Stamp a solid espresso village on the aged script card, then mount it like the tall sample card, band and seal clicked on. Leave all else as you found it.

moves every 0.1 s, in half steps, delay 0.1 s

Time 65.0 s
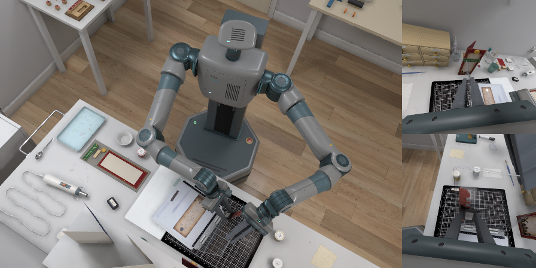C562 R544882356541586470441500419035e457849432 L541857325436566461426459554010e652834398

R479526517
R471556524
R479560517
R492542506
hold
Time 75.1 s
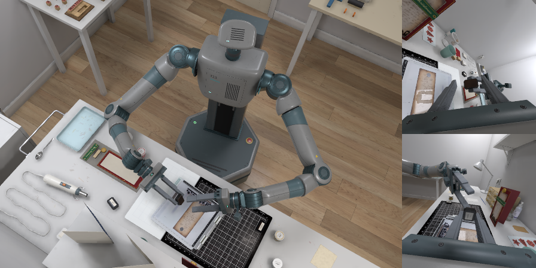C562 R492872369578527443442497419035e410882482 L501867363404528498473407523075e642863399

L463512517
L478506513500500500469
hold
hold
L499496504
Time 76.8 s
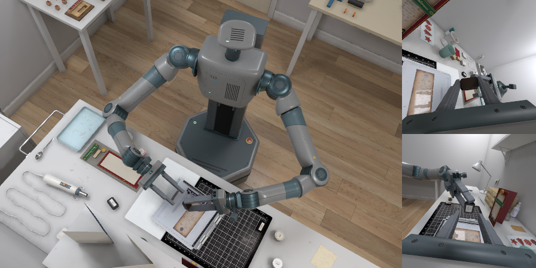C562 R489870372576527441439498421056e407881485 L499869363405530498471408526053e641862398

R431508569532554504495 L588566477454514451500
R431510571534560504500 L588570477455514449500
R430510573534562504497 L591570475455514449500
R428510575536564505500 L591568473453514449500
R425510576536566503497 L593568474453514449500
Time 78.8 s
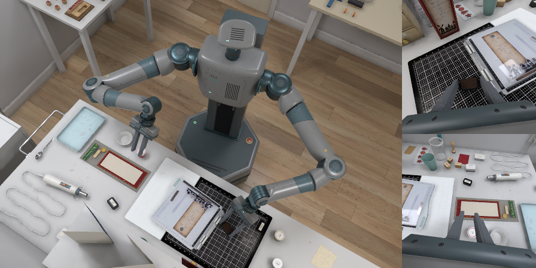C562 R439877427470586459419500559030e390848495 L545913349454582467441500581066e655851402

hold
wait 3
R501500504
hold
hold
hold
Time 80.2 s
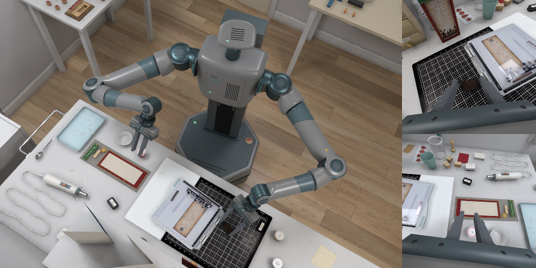C562 R439878428470587460419499559030e390848495 L544906349454582466441500581066e655849402

L413456534488490497497e421496460
L389486540485488494500e395508451
L378500543483486494500
L375502545483486496500
L375504547483484496496
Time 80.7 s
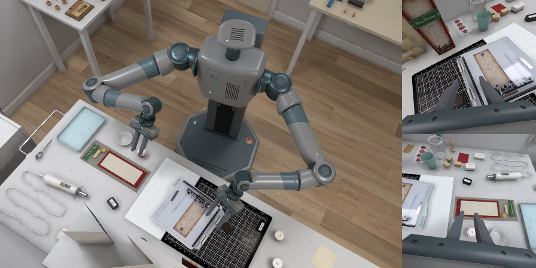C562 R439878428470587460419499559030e390848494 L526899355459580457436509576063e641847394

L377504547483484496500
L377504547483486496500e337520475
L377504547483486496500
L377504545483486496496
L377504547483486494500
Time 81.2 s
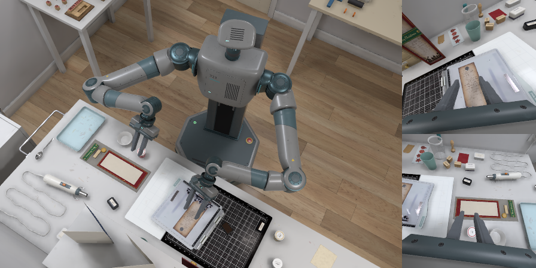C562 R439878428470587460419499559030e390848494 L501901364467576444429519568055e611852388

L377504547483486494495
L377504547483486494500e326508526
L384504545483486496500e336480529
L417500533e383472522
L454496519e433478514
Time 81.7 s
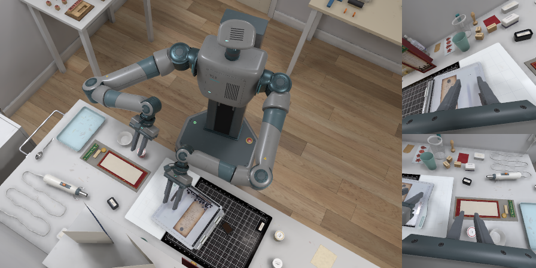C562 R438878428470587460419499559030e390848494 L477902373476570433424530558050e577854391

Le476488504
hold
hold
L501498502500500500500
L501502502
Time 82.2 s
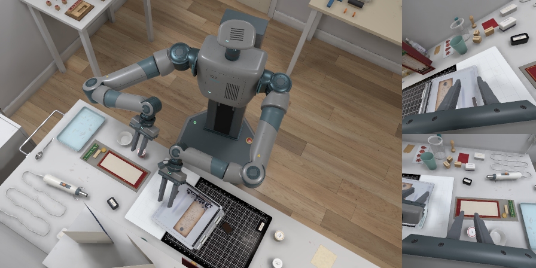C562 R439878428470587460419499559030e390848494 L473902374477569431423531556050e569851393

L504510501
L506516500
L509520498
L509520498
L509520498
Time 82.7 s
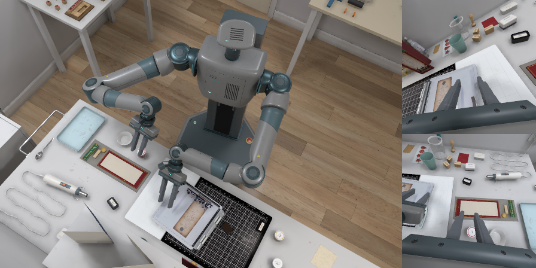C562 R439878428470587460419499559030e390848494 L473904374477569431423531556050e569852393

L509520498
L509518498
L507512498
L507506498
L507498498
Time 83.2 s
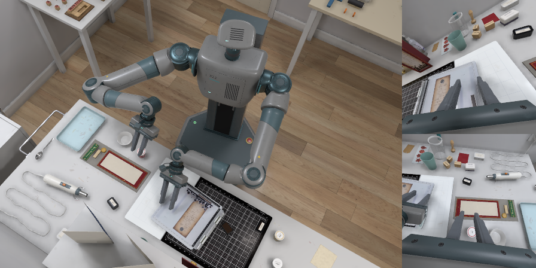C562 R439878428470587460419499559030e390848494 L475908373477569431423531556050e570855393

L507492498
L507484498498500500500
L504474499
L504460499495500495500
L504446499494500492500e484456496
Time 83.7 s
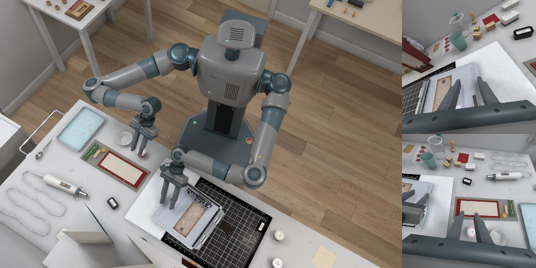C562 R438878428470587460419499559030e390848494 L475906373477569431423531556050e571854393

L507434498491500487500e477426494
L510422494489500485500e475404494
L515414491487500484500e474386496
L522406487487498484500e484386496
L529402483489498487500
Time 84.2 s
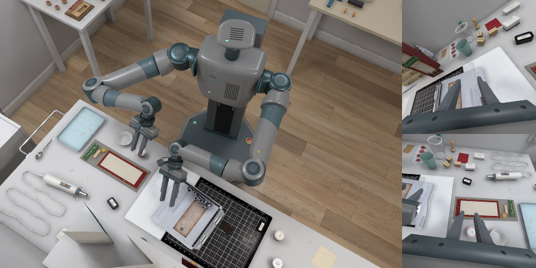C562 R438878428470587460419499559030e390848494 L476893372483566427427541554050e567840392

L537400476
L547398469
L560396459
R517502482502500499500e504492483 L572398450
R541510451505500495500e517470449 L583400442
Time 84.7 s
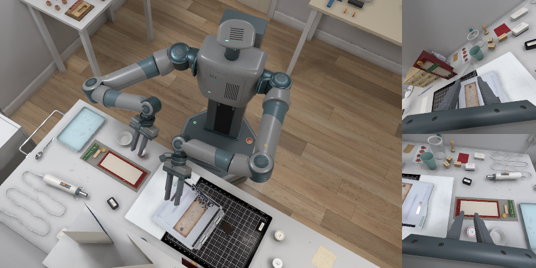C562 R439878428470587460419499559030e390848494 L483873367486564424428546552050e571823390

R564516417510500492500e535448412 L593408435501500502500
R580520396513500491500e545434394 L601420428506500508500
R586522390513500491500e552422393 L605434427512500517494
R586522390513500491500e559432395 L602444429518500527500
R585522391513500489500e572456394 L597456436522500534487
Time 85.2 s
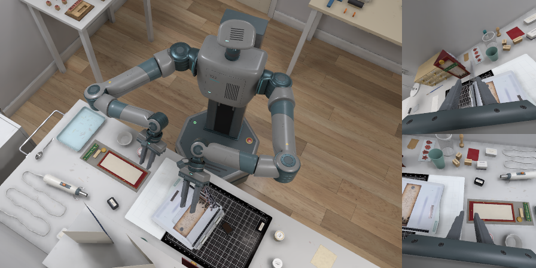C562 R451882411475591466419499559030e396838479 L501857354482566427426540554044e593814387

R585522391513500489500 L589468440528500538500
R586522390513500489500 L584476443529500540486
R586522388511500488500 L580482444529498540500
R586524388511500490500 L580492446529500542493
R586524390511500490500 L580500444529500542500e618546530
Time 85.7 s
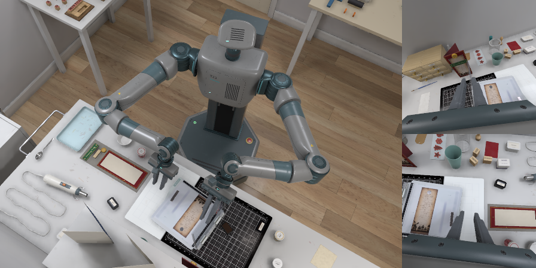C562 R467887388481595476419499559030e411833458 L518852342465572440420509559010e623818388

R585528391513498489500 L583508442529500542500
R583534391516498487500 L583512442529500542500
R578546394516498485500 L582518444529500540500
R572556394518500484500 L578522445529500540500
R563562405521500483496 L565520456524500535500
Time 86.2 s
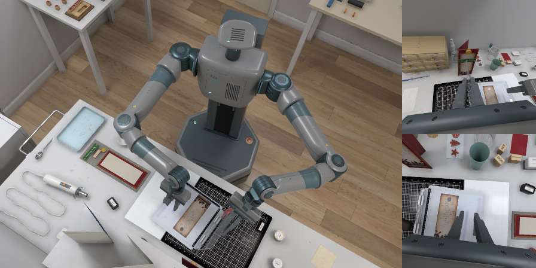C562 R483894366489598487419499559030e433836441 L534855330444570455422474557010e645828395

R554558415518500484500 L540512473
R548554425516500485500 L517502490507498512500
R536542445511500488500
R522526469
R509512488
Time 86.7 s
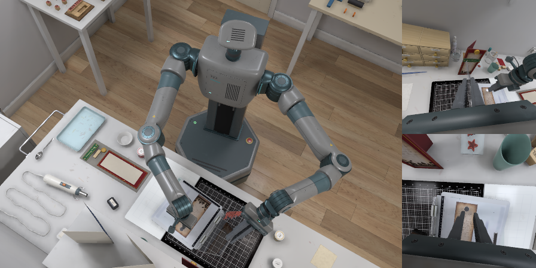C562 R494904350499600500419499559026e459839430 L541857325436566461426459553010e652833398

hold
hold
R500498502500500500500
hold
hold
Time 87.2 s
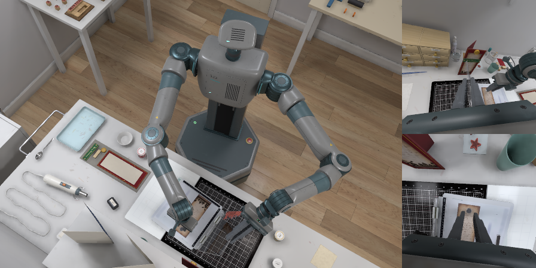C562 R494905349500600500419500559026e463840429 L541857325436566461426459553010e652833398

R499498504
hold
hold
R499498506
R496496507
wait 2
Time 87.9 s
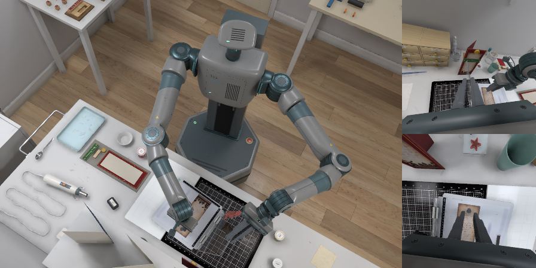C562 R494905349500600500419500559026e463840429 L541857325436566461426459553010e652833398

R499498504
hold
hold
R500510502
R500522502
R500532500
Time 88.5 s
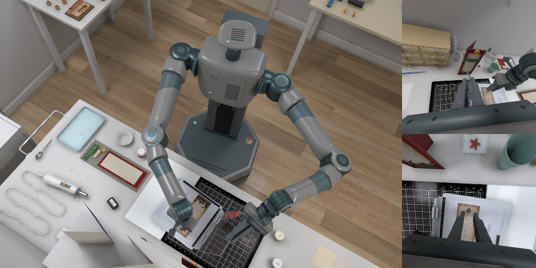C562 R494906349500600500419500559026e463840429 L541857325436566461426459553010e652833398

R500534500
R500530500
R500522502
hold
hold
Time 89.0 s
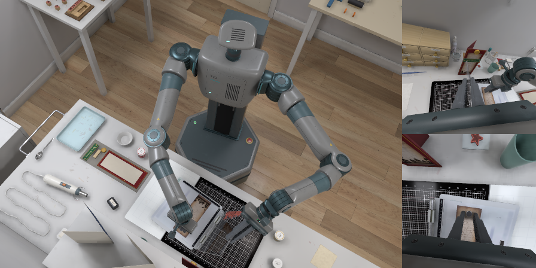C562 R494912349500600500419499559026e465843429 L541857325436566461426459553010e652833398

hold
R499498504498500500484
hold
hold
hold
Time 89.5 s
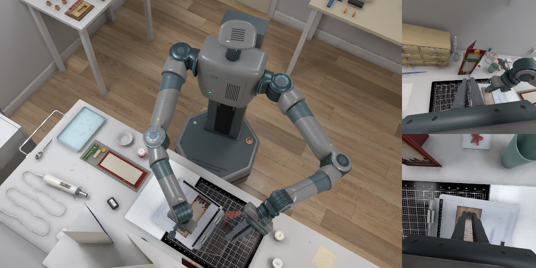C562 R494913349500600500419500559017e464843429 L541857325436566461426459553010e652833398

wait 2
R497498503493500504500
R497496503485500511500
R497494503475500518500
R497492503470500521500
R501486504
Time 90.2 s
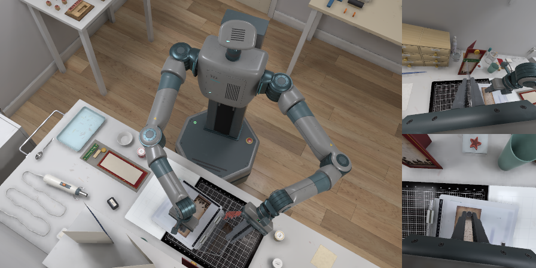C562 R494912349493599491419500559017e460844430 L541857325436566461426459553010e652833398

R499480506
R482484516505500497500
R462492530517500488500
R446498542525500482500
R443502546528500478500
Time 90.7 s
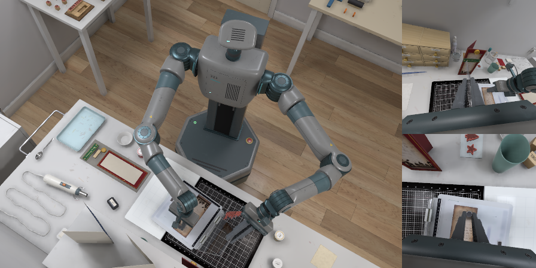C562 R491910351491599489419499559017e454843432 L541857325436566461426459553010e652833398

R456504534521500483500
R476506521
R489508510505500497500
R497508505
R497506503
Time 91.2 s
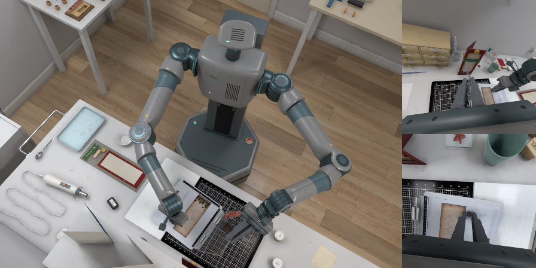C562 R484912356500600500419500559017e449844434 L541857325436566461426459553010e652833398

R499502504500500500510
R499500504500500500508
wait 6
R500498502
hold
hold
R500488502
